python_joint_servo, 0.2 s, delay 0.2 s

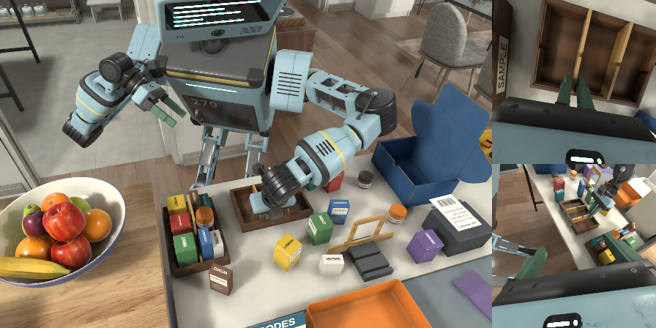R joints 88 29 -26 139 -88 88 -18, 351 -43 233, 8 81 -58, 91 18 38, 110. L joints -39 131 60 100 -59 78 -107, 469 253 38, -29 -19 -94, -52 85 -1, 12. Torso joints 340. Base. Camera 1069 342 786, -71 -18 -68, -25 97 1
right.servo_j([1.538, 0.497, -0.455, 2.428, -1.543, 1.539, -0.308])
right.gripper.move(0.110)
left.servo_j([-0.674, 2.287, 1.041, 1.753, -1.035, 1.358, -1.871])
left.gripper.move(0.012)
torso.move(0.340)
base.move(0.000, 0.000, 0.000)

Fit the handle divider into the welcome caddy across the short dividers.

left.servo_j([-0.652, 2.284, 1.044, 1.759, -1.026, 1.372, -1.864])
left.gripper.move(0.017)
